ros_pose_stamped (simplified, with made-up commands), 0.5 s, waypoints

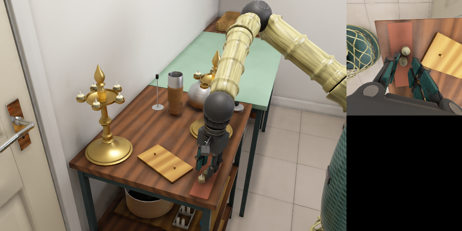R 557 60 53, 9 -5 -99, 92 -37 11, 32. Camera 412 822 727, 27 -80 -53, -95 -33 0
pose: {position: {x: 0.5570, y: 0.0600, z: 0.0526}, orientation: {x: 0.827, y: 0.559, z: 0.024, w: 0.048}}
gripper: {position: 0.0319}

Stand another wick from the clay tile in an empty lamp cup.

pose: {position: {x: 0.5565, y: 0.0598, z: 0.0348}, orientation: {x: 0.827, y: 0.559, z: 0.024, w: 0.047}}
